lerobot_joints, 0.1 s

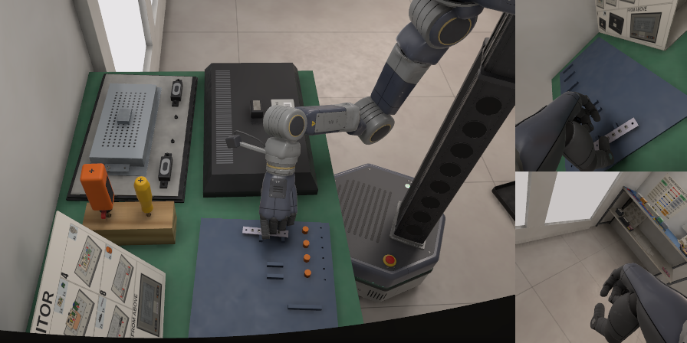R joints 42 49 6 52 -2 -64 -4, 532 -634 78, 0 0 -100, 73 -69 0, 4, tips 18 33 106, 18 61 108, 7 43 74, -10 40 66, -22 39 60. L joints 34 19 18 95 -35 -89 47, 287 581 57, 0 0 -100, 30 -96 0, 15, tips 17 -26 107, 17 -68 108, 6 -43 74, -10 -40 66, -21 -39 60. Torso joints 618. Base. Camera 146 1099 935, 19 -58 -79, -93 -37 4
{"right_j1.pos": 42.3, "right_j2.pos": 49.4, "right_j3.pos": 5.7, "right_j4.pos": 52.0, "right_j5.pos": -2.2, "right_j6.pos": -64.1, "right_j7.pos": -3.7, "right_grip.pos": 5, "right_thumb_x.pos": 18.0, "right_thumb_y.pos": 32.7, "right_thumb_z.pos": 106.1, "right_index_x.pos": 18.1, "right_index_y.pos": 60.8, "right_index_z.pos": 107.5, "right_middle_x.pos": 6.7, "right_middle_y.pos": 43.4, "right_middle_z.pos": 74.1, "right_ring_x.pos": -10.1, "right_ring_y.pos": 40.3, "right_ring_z.pos": 66.0, "right_little_x.pos": -21.6, "right_little_y.pos": 38.7, "right_little_z.pos": 59.9, "left_j1.pos": 34.4, "left_j2.pos": 18.8, "left_j3.pos": 18.3, "left_j4.pos": 95.2, "left_j5.pos": -34.9, "left_j6.pos": -88.7, "left_j7.pos": 47.5, "left_grip.pos": 16, "left_thumb_x.pos": 17.1, "left_thumb_y.pos": -25.6, "left_thumb_z.pos": 106.6, "left_index_x.pos": 17.5, "left_index_y.pos": -68.5, "left_index_z.pos": 107.6, "left_middle_x.pos": 6.1, "left_middle_y.pos": -43.3, "left_middle_z.pos": 74.2, "left_ring_x.pos": -10.1, "left_ring_y.pos": -39.9, "left_ring_z.pos": 66.4, "left_little_x.pos": -21.3, "left_little_y.pos": -39.3, "left_little_z.pos": 59.9, "t1.pos": 618.2, "forward.pos": 0.0, "left.pos": 0.0, "turn_left.pos": 0.0}

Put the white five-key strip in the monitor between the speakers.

{"right_j1.pos": 42.3, "right_j2.pos": 49.4, "right_j3.pos": 5.7, "right_j4.pos": 52.0, "right_j5.pos": -2.2, "right_j6.pos": -64.1, "right_j7.pos": -3.7, "right_grip.pos": 5, "right_thumb_x.pos": 18.0, "right_thumb_y.pos": 32.7, "right_thumb_z.pos": 106.1, "right_index_x.pos": 18.1, "right_index_y.pos": 60.8, "right_index_z.pos": 107.5, "right_middle_x.pos": 6.7, "right_middle_y.pos": 43.4, "right_middle_z.pos": 74.1, "right_ring_x.pos": -10.1, "right_ring_y.pos": 40.3, "right_ring_z.pos": 66.0, "right_little_x.pos": -21.6, "right_little_y.pos": 38.7, "right_little_z.pos": 59.9, "left_j1.pos": 34.0, "left_j2.pos": 17.4, "left_j3.pos": 18.3, "left_j4.pos": 93.5, "left_j5.pos": -34.7, "left_j6.pos": -86.3, "left_j7.pos": 49.5, "left_grip.pos": 16, "left_thumb_x.pos": 17.1, "left_thumb_y.pos": -25.5, "left_thumb_z.pos": 106.6, "left_index_x.pos": 17.5, "left_index_y.pos": -68.6, "left_index_z.pos": 107.7, "left_middle_x.pos": 6.4, "left_middle_y.pos": -43.3, "left_middle_z.pos": 73.4, "left_ring_x.pos": -10.2, "left_ring_y.pos": -39.9, "left_ring_z.pos": 65.7, "left_little_x.pos": -21.1, "left_little_y.pos": -39.3, "left_little_z.pos": 59.9, "t1.pos": 618.2, "forward.pos": 0.0, "left.pos": 0.0, "turn_left.pos": 0.0}
